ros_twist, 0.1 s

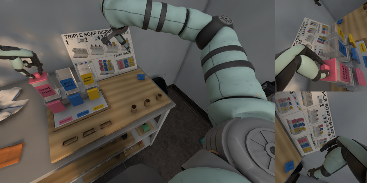R 580 -259 1130, 0 -47 -88, 100 0 0, 37, tips 13 5 105, 13 73 106, 5 36 62. L 571 92 1099, 1 1 -100, -59 81 0, 6, tips 12 -25 104, 13 -50 105, 6 -37 53. Base. Head -31 41. Camera 131 -44 1367, 55 -39 -74, -51 -86 7

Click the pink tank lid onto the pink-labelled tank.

right_twist: {linear: {x: 0.000, y: 0.000, z: 0.000}, angular: {x: 0.00, y: 0.00, z: 0.00}}
right_gripper: {position: 0.023}
right_thumb: {thumb_x: 0.000, thumb_y: 0.014, thumb_z: 0.000}
right_index: {index_x: 0.000, index_y: -0.022, index_z: 0.000}
right_middle: {middle_x: 0.000, middle_y: 0.000, middle_z: 0.000}
left_twist: {linear: {x: 0.000, y: -0.003, z: -0.009}, angular: {x: 0.00, y: 0.00, z: 0.00}}
left_gripper: {position: 0.000}
left_thumb: {thumb_x: 0.000, thumb_y: 0.040, thumb_z: 0.006}
left_index: {index_x: -0.005, index_y: -0.045, index_z: 0.011}
left_middle: {middle_x: 0.000, middle_y: 0.000, middle_z: 0.000}
cmd_vel: {linear: {x: 0.000, y: 0.000}, angular: {z: 0.00}}
head: {pan: 0.00, tilt: 0.00}
